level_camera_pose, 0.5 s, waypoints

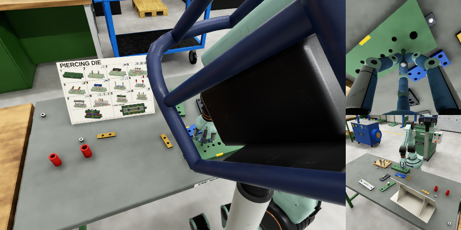R 156 688 509, -1 100 1, -70 -1 71, 5, tips 0 -10 146, 9 5 146, -9 6 146. Base. Camera 759, 2 73 69, 100 -3 0
R539672377499600501430499571005t500500500i500500500m500500500 B500500500

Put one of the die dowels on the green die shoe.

R539675377499600501430499571000t500505498i494496497m506497497
